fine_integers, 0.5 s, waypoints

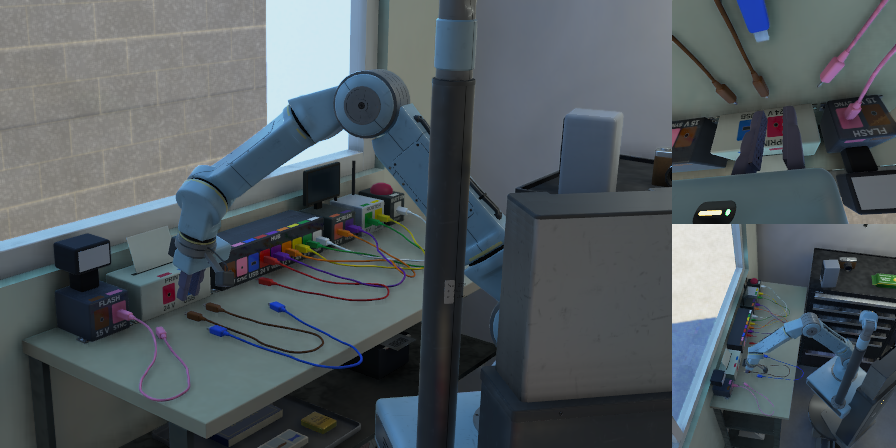R 387 511 62, 21 21 -95, -72 70 0, 20. Base. Camera -1134 526 651, 94 -17 -29, -18 -98 1
38716,51109,6239,-11125,26344,1717,1958,0,0,0

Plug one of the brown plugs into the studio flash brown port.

39495,49076,5638,-11349,26650,1453,2015,-2,2,1
